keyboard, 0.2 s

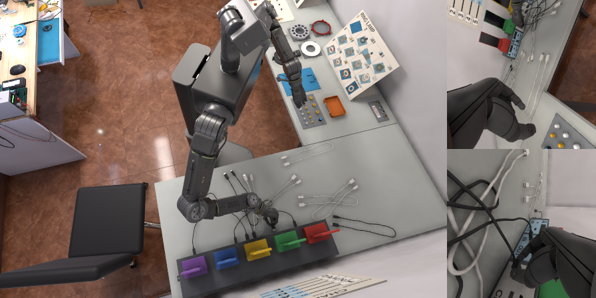R 225 1279 134, 17 71 -68, 97 0 25, 6, tips 12 27 104, 13 52 105, 5 38 53, -8 36 47, -18 35 43. L 381 1135 718, 43 90 1, -2 0 100, 16, tips 13 -19 105, 13 -59 105, 5 -36 62, -8 -34 55, -18 -33 50. Base. Camera 2103, -1 93 38, 100 1 0

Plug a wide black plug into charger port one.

R> x6 index 0 1 1 middle 0 0 1 ring 0 -1 1 little 1 -1 1
